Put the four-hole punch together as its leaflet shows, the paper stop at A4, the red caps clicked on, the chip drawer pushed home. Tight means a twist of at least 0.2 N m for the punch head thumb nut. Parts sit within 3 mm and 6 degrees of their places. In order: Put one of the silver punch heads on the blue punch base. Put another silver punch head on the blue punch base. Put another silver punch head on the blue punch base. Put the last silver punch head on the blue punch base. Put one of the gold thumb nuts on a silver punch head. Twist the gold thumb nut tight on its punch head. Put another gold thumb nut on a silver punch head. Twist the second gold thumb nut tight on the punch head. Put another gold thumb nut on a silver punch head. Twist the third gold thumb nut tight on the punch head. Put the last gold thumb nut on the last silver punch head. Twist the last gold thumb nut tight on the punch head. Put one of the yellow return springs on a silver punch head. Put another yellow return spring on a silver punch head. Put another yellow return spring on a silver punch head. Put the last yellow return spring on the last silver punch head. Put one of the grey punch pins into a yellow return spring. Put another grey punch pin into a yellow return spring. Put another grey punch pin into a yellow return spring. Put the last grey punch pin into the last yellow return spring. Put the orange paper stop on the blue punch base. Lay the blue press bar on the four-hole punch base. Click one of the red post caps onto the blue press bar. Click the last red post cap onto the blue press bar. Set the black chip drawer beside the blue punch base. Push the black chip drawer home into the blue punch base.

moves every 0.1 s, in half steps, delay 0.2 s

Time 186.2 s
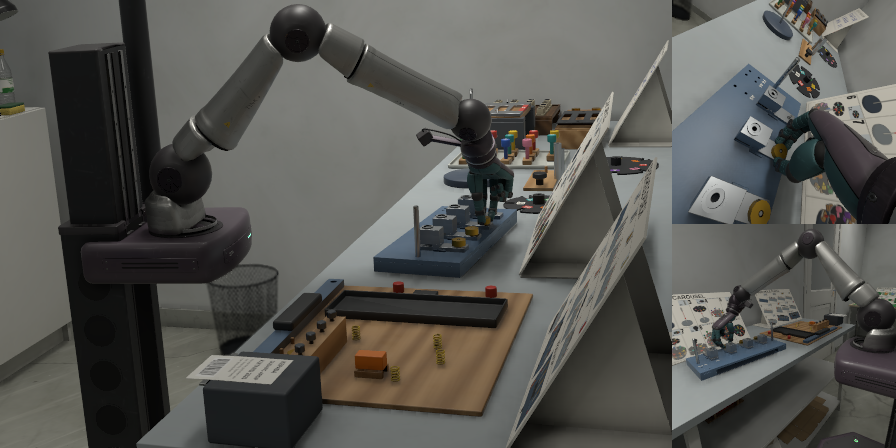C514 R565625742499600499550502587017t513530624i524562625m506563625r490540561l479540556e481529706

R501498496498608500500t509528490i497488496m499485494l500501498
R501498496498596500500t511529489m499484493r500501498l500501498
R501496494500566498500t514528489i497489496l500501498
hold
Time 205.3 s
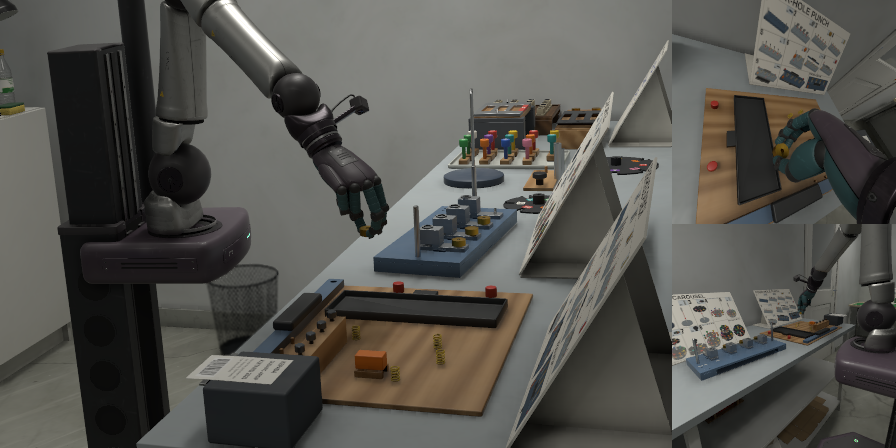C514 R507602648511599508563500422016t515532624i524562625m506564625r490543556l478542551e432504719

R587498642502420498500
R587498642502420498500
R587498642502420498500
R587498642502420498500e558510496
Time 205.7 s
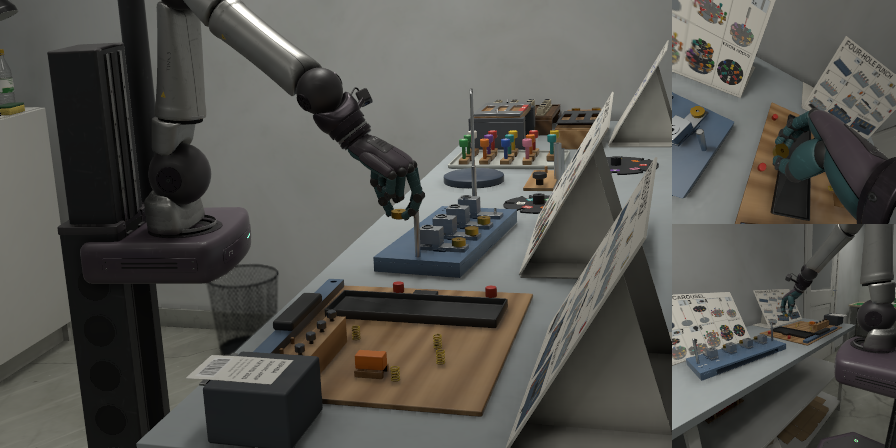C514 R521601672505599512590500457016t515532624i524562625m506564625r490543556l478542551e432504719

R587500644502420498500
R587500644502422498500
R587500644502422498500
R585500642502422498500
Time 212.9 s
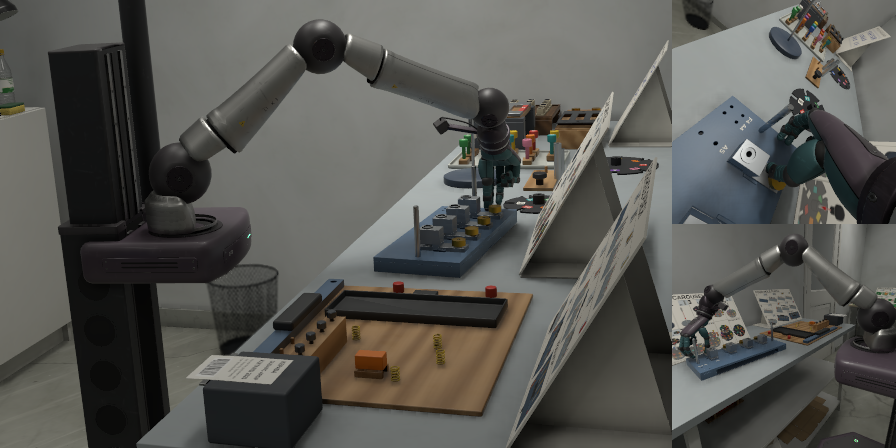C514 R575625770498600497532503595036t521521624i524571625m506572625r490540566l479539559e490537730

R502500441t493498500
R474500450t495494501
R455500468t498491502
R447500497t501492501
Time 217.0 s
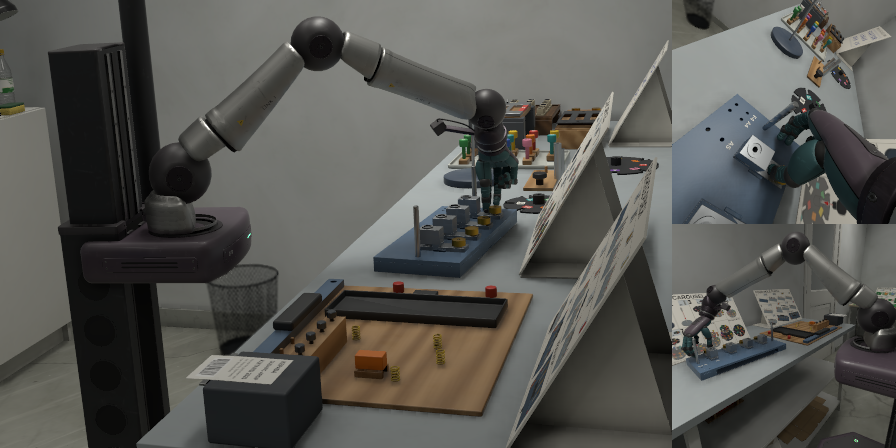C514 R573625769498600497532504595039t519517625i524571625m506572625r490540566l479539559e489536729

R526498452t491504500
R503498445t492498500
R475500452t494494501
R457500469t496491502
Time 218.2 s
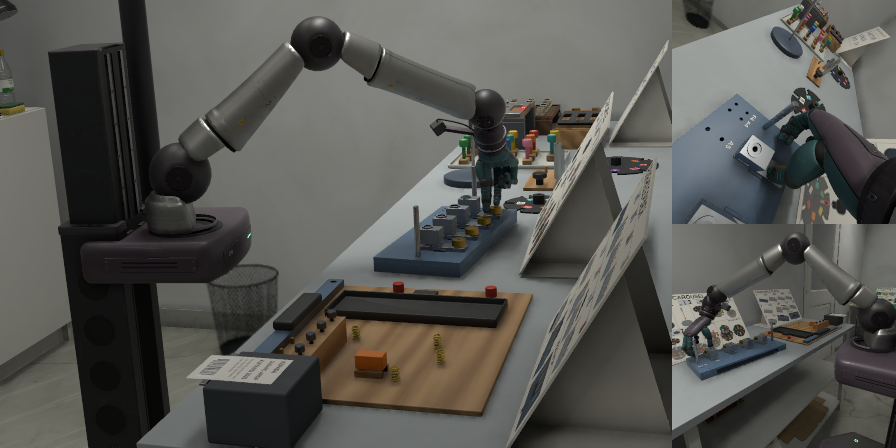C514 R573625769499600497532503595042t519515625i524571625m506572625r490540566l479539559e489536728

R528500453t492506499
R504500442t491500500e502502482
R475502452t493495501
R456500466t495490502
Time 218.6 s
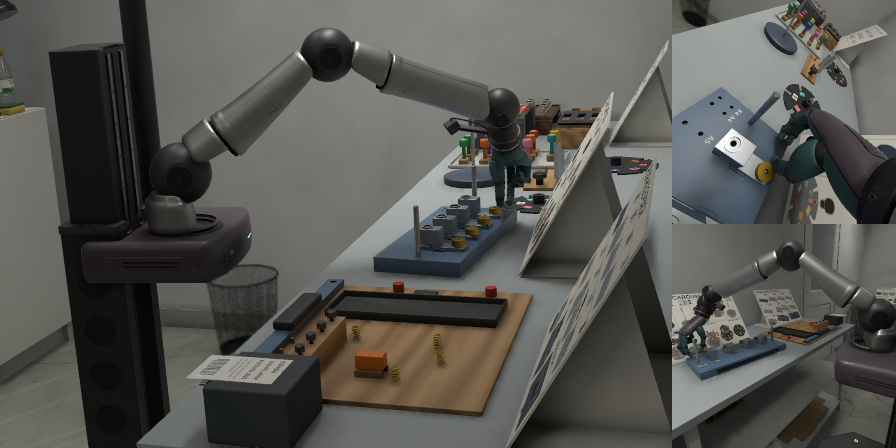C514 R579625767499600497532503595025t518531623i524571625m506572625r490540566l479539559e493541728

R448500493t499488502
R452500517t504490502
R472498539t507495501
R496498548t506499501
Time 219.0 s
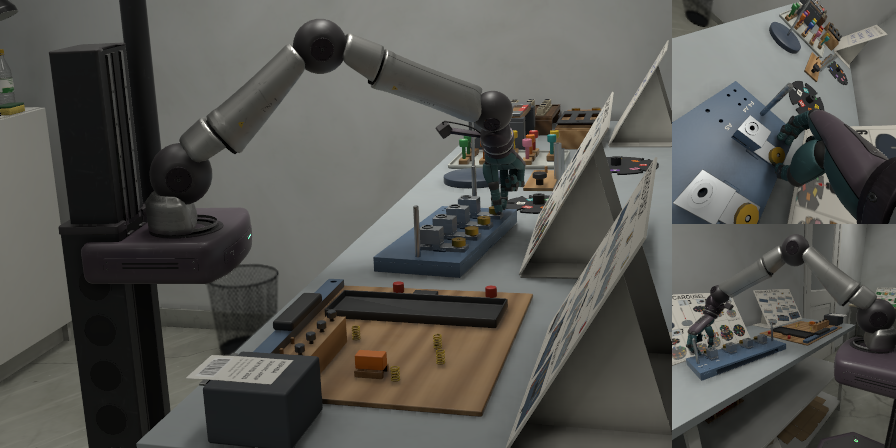C514 R574625762499600497532503595036t508521624i524571625m506572625r490540566l479539559e490537726

R524498540t504502500
R542498525t502505500
R549498498t499508499
R547498471t494509499
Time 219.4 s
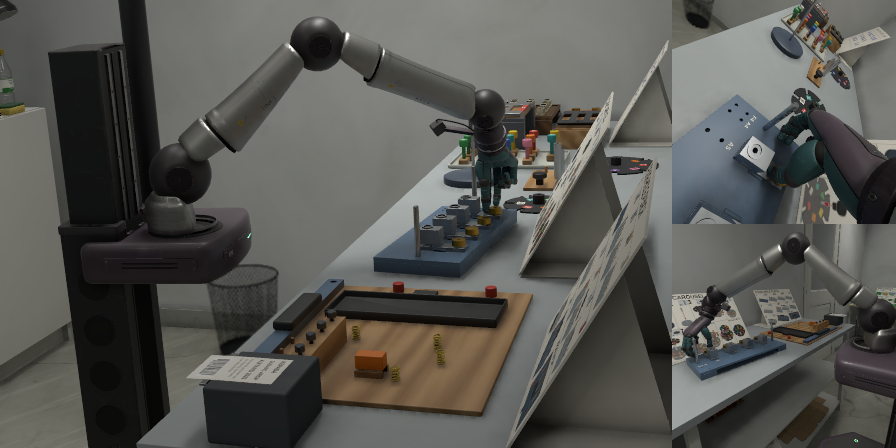C514 R573625769499600497532503595042t519514625i524571625m506572625r490540566l479539559e489536729

R529500449t489507499
R509500438
R483500441t482498500
R460502455t483489502
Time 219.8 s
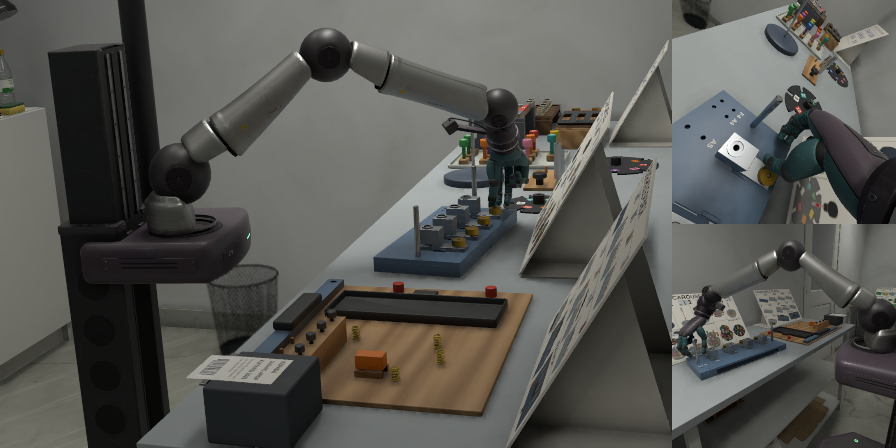C514 R579625768498600497532503595026t528531623i524571625m506572625r490540566l479539559e493541729

R451502480t483480504
R455500501t486471506
R471498521t491463507
R494500531t493460506
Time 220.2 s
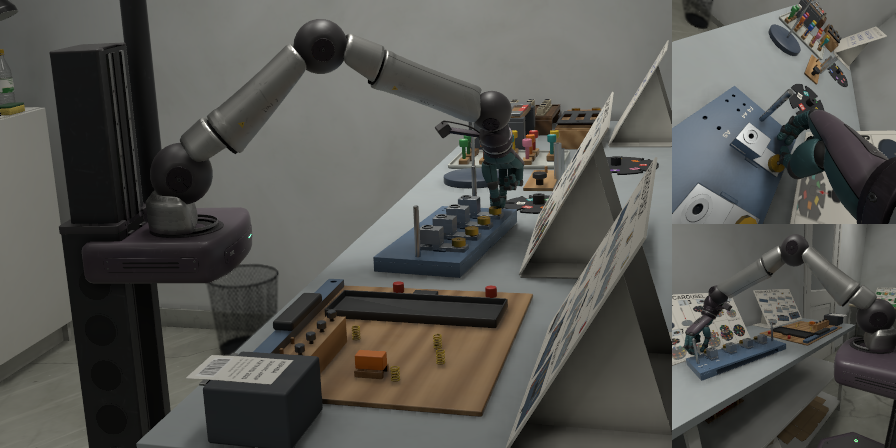C514 R574626765499600498532502595009t510548617i524571625m506572625r490540566l479539559e490537726

R521508529t497462504
R540510514t501466502
R550512486t505472501
R547514461t505478500e533544497
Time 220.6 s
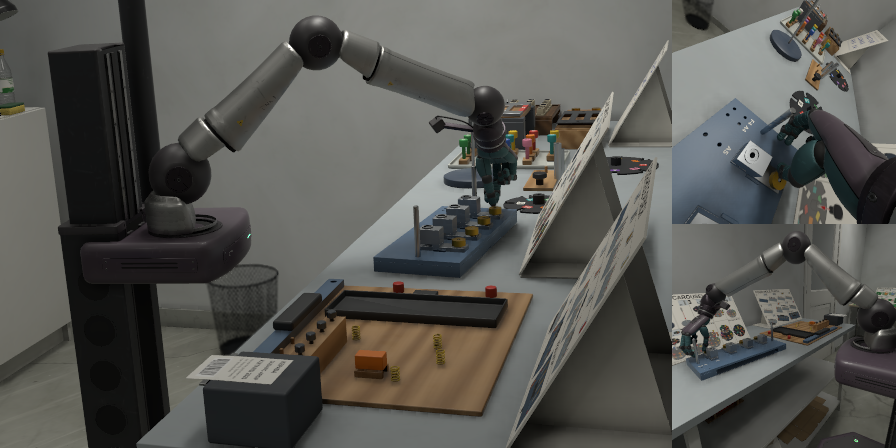C514 R573624771500600497531503595035t506522623i524571625m506572625r490540566l479539559e488535728

R529516439t499483500
R507518428t492484500
R479518432
R463518443t484475501
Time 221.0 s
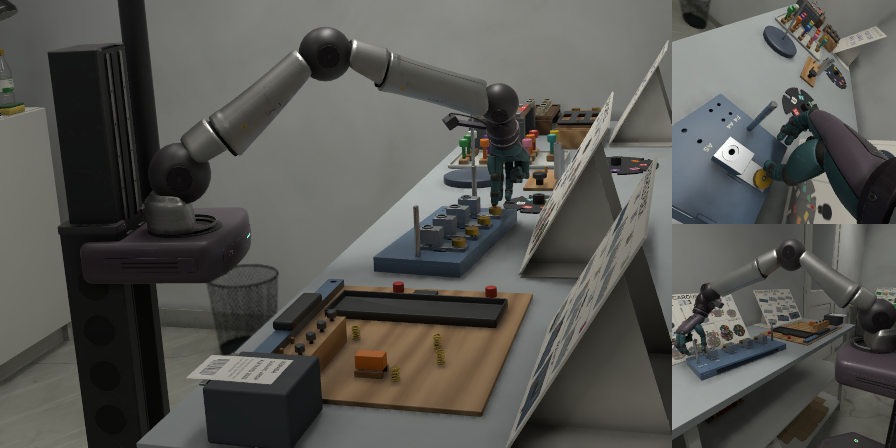C514 R579623769499600497532503595035t527522624i524571625m506572625r490540566l479539559e492541730

R464516456t482468502
Rt483461502
Rt487455502
Rt493459500
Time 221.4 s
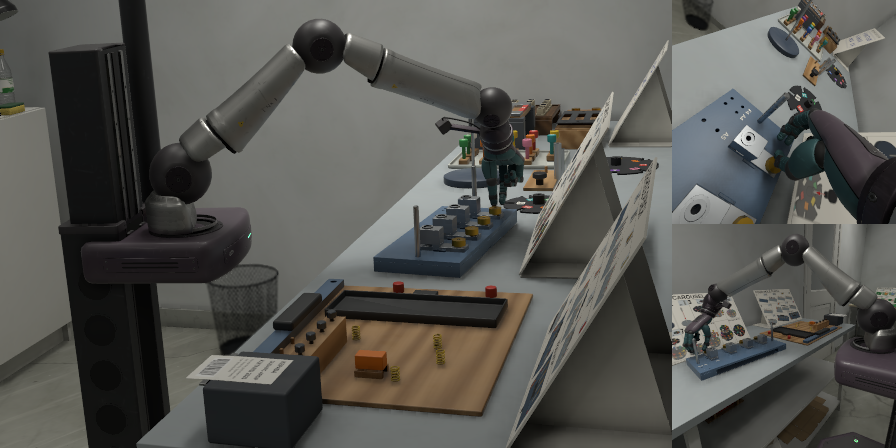C514 R575623764500600498532502595020t515536621i524571625m506572625r490540566l479539559e490537726

Rt495458500
Rt497459500
R497510475t499461500
R497496475t500462500
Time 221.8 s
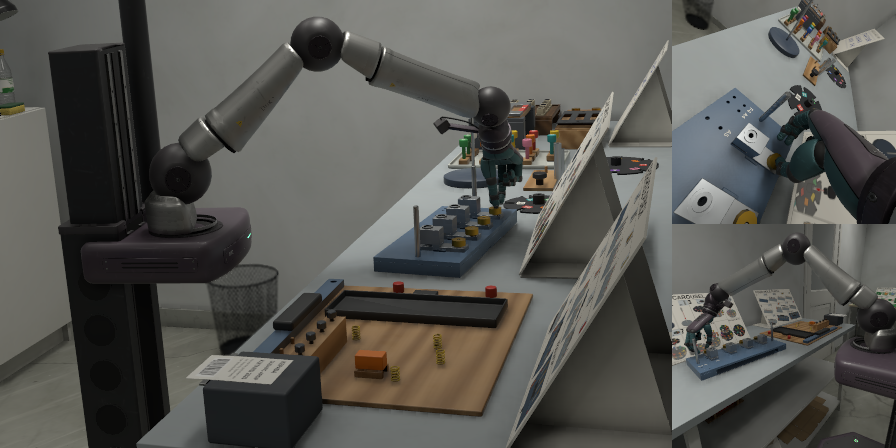C514 R574623764500600498532502595026t510531622i524571625m506572625r490540566l479539559e489536726

R497488475t502463501
R497486487t504488500
Rt504516502
Rt503524501
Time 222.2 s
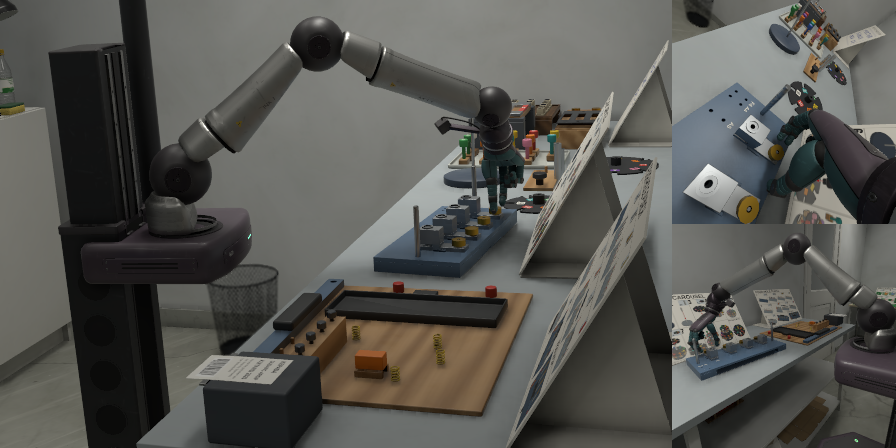C514 R574623760499600497532503595060t511496623i524571625m506572625r490540566l479539559e489535725

Rt501519500
hold
hold
hold
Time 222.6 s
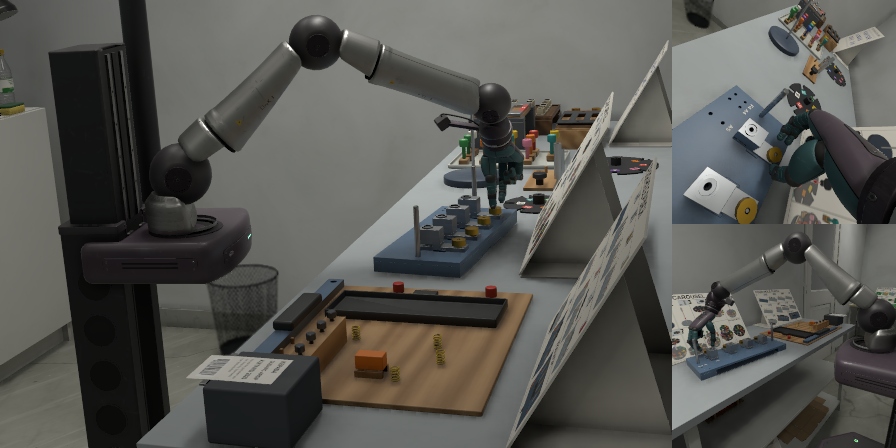C514 R574622761499600497532503595037t515520625i524571625m506572625r490540566l479539559e488535725

hold
R495502495502500498500
R496508491
R496514491
R497518493
R496514497502500500500
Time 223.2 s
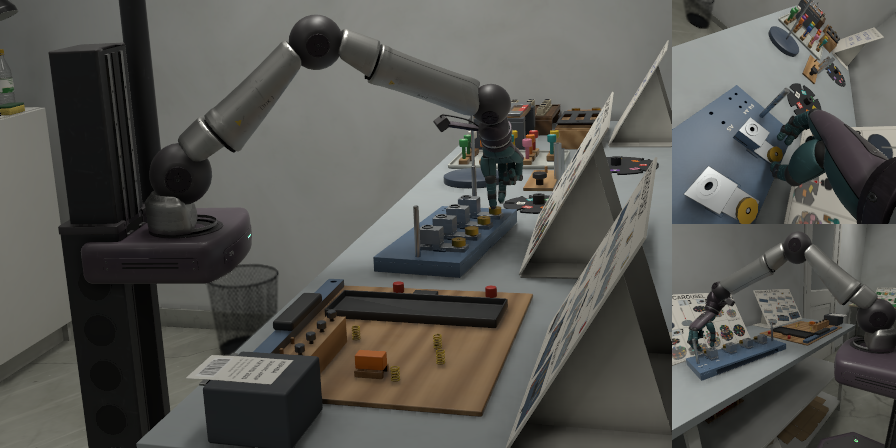C514 R574622760499600497532503595035t515522624i524571625m506572625r490540566l479539559e488535724

R498510500
R498504500
R498502500
hold
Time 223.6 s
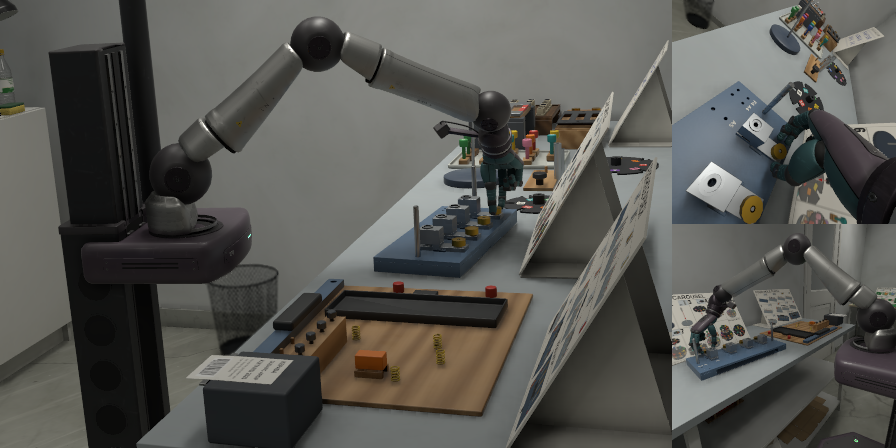C514 R574625760499600498532502595035t515522624i524571625m506572625r490540566l479539559e489536724

hold
hold
R498498500500458500500t500502500i500499500
R498498500500422500500t501508498i499496499m500497499r500500499l500501499
R499498496500424500500t500503500i500498500m500499500r500500501l500501500
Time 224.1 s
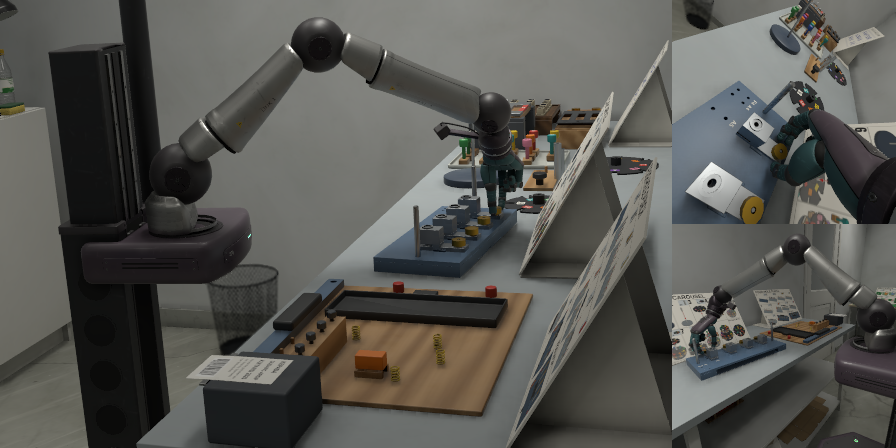C514 R574625760499600498532502595035t515522624i524571625m506572625r490540566l479539559e489536724

R497498495500454500500t501508498i499496499m500496499r500500498l500501499
Rt500499500i500501500m500500501r500500501l500500501
Rt500505499i500498500m500497500r500500499l501500499
Rt499495501i500502501m500501501r500500501l501499501
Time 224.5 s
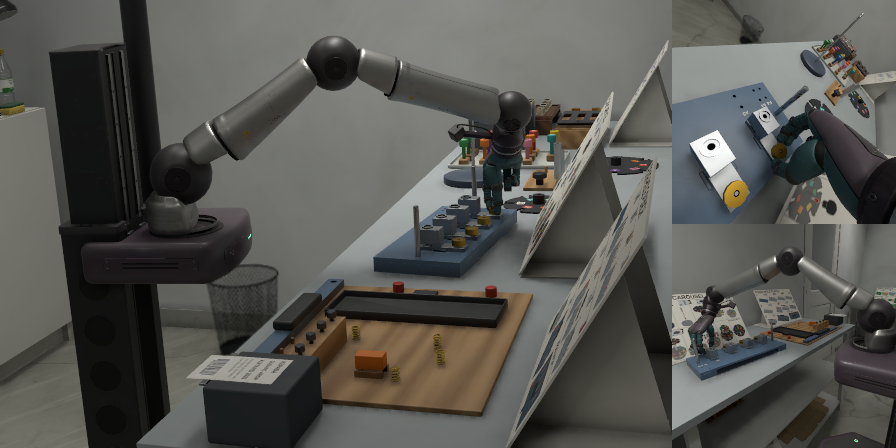C514 R574625760500600498496502600027t515527624i524568625m506570624r490540566l478540559e495545722

hold
Rl500500501
R498500498t500503501i500495500m500495500
R500500500m500495500
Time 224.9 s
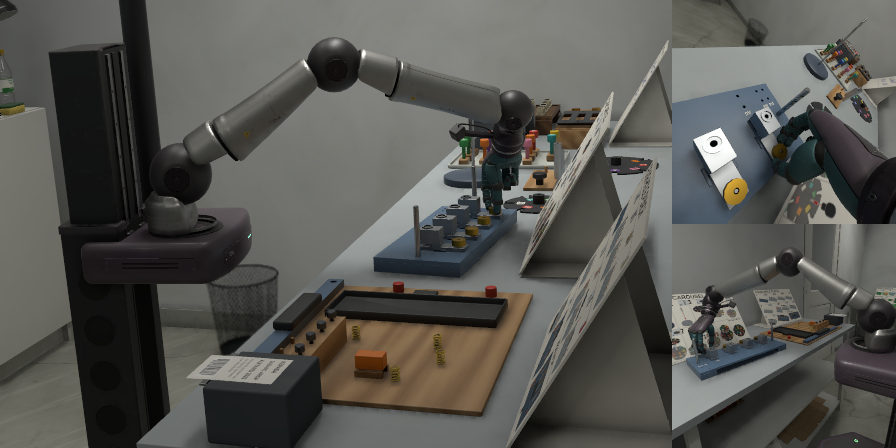C514 R573625760500600498494502600028t515526624i523569625m506569625r490540566l479539559e496545722

Rt500505500i500495500m500495500
R500500500t500506500i500495500
R498500500500506500500t500501500i500499500m500499500
R498500500500538500500t501512497i499495498m500495498r500500499l500500499e478466506
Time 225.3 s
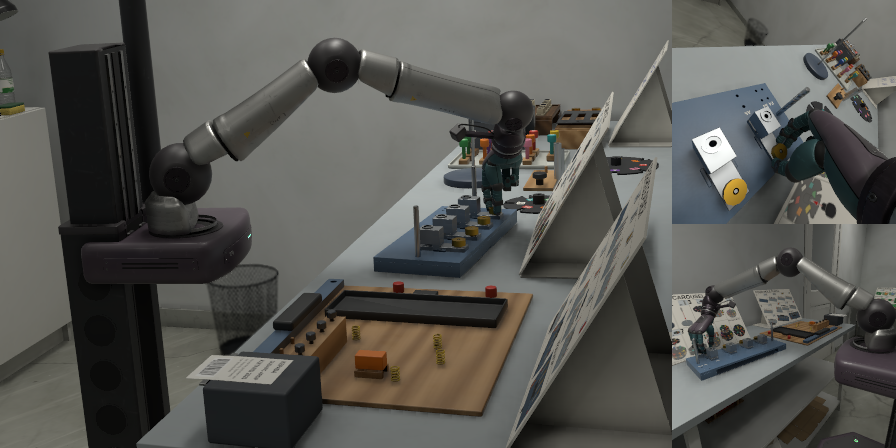C514 R574625760500600498494502600022t515528625i523565626m506565625r490540566l479539560e496545722

R498500500500576498500t502523492i498490496m499490495r500500497l500500497
R498498500500606498500t503530488i498486495m499487494l501500497
R498498500500618498500t505529488i498486495r500500497
R498496500500622498500t508529488i498485495m500488495r500500497l501501498e431430559
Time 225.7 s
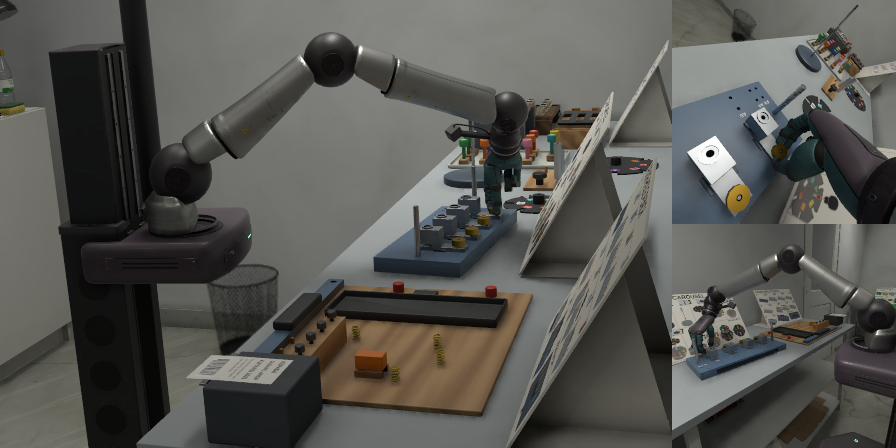C514 R574626760499600498511502599018t514530624i523563625m506562624r490540565l479539558e493541723

R500498498500622498500i498487495l500500498
R498498498500624500500t513529489r500500497l500500498
R498498498500618498500t515529488i497489496m499486494r500500497l500500498
R501496496500584498500t518528488l500501498
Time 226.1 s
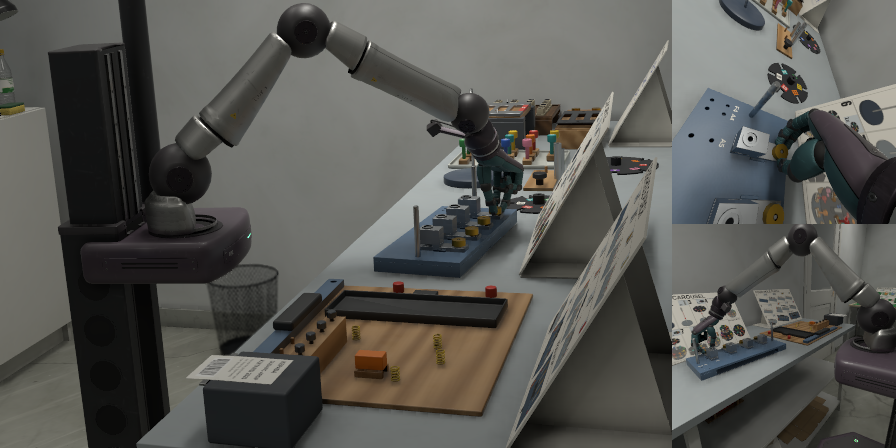C514 R573626760498600498571502570014t507532623i524560624m507562624r490540561l479540555e482528731

R501496496499546496500t520528489m498484494r500501497l500501498
Rt522528488m497484493l500501498
R498496498
R498496500500502500500t522528488i496486495m499488495r500501499l500501499
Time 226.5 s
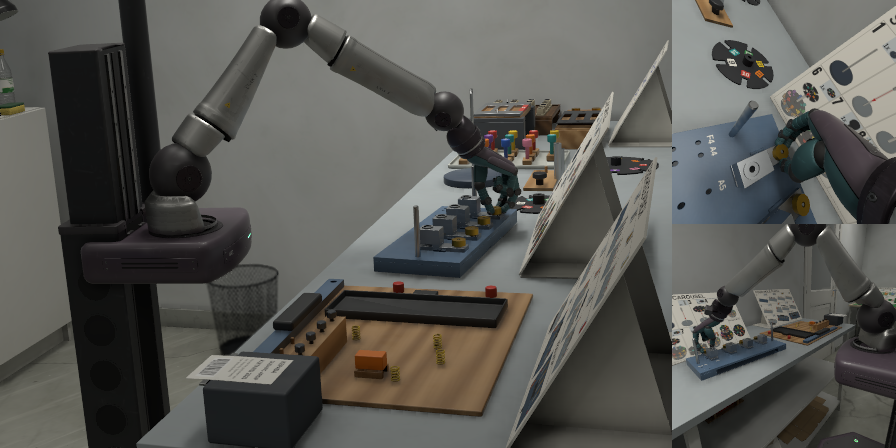C514 R574626760498600500597502526013t504533623i524560624m507563625r490540558l479540553e474526747

hold
Rt523528488i496484494r499502499
Rt512515496i498492497m500494497r500501500
Rt499500500i500499500m499500500r500499500
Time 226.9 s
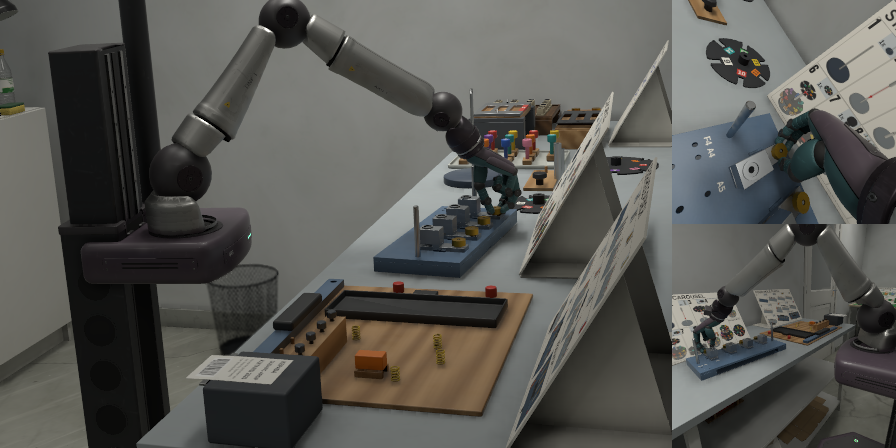C514 R574626760499600500597501524012t506534623i525561625m505560624r490541557l478542551e474526748

Rt499498500i500502500m500502500
Rt501497500i500505500m500504500
Rt504493500i500508500m500508500r500499502l500499502
Rt509492501i499507500m501507500r500499504l500499503
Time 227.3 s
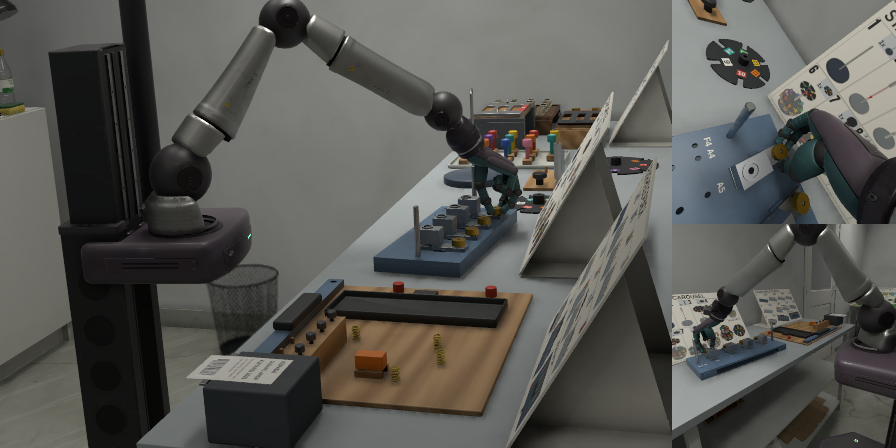C514 R574626760499600500597501524015t504531623i525562625m505561625r490541556l478542551e474526748

Rt511493501i499503500l500499503
Rt506498501i499500500r500500506l501499505
R496500497500482500500t502501501m500500501l501499504
R496500499500448502500r500500504l501499504e529498430
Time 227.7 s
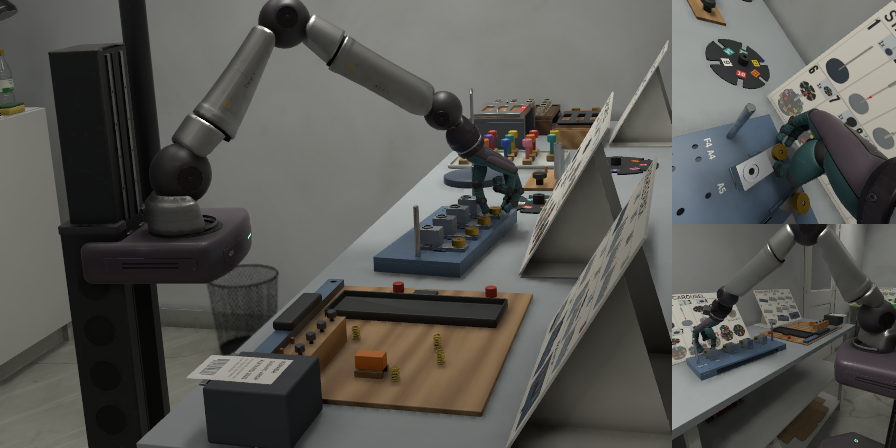C514 R574626760499600500597501523031t512523624i525570625m506569625r490540560l478541554e473526748

R498498498500416500500l500500502
R500496498500396500500r500500502
R500494498502390498500l500500501
R498494500502388498500
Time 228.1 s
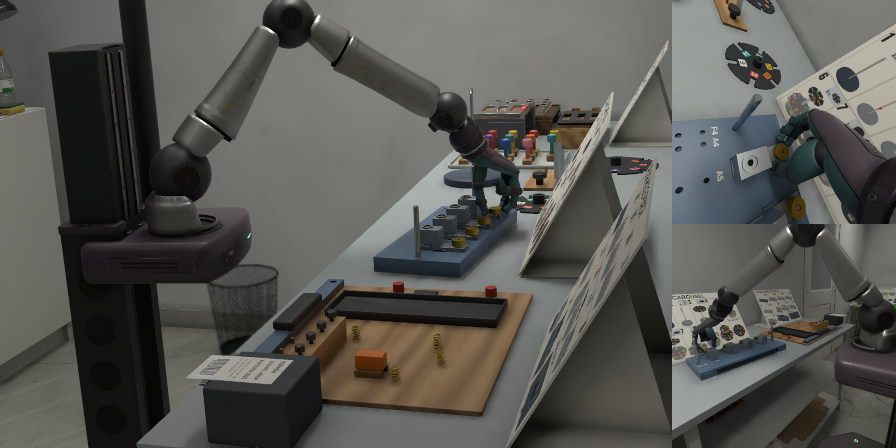C514 R573626760498600499590503544030t515524625i524569625m506569626r490540565l479539559e477526740

R498494498502406498500e552552447
R496496497502440498500
R496498497
hold
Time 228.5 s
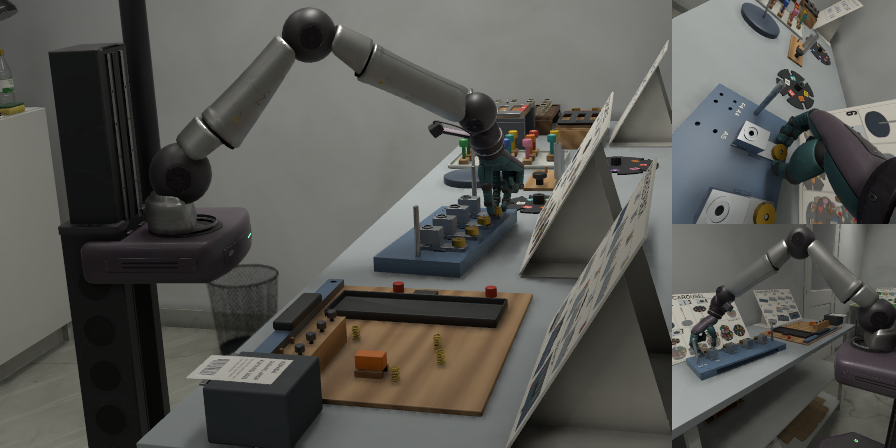C514 R574626760499600498548502588030t515524625i524569625m506569626r490540566l479539560e486532725

hold
hold
Rt500506500i500496501m501495500
hold
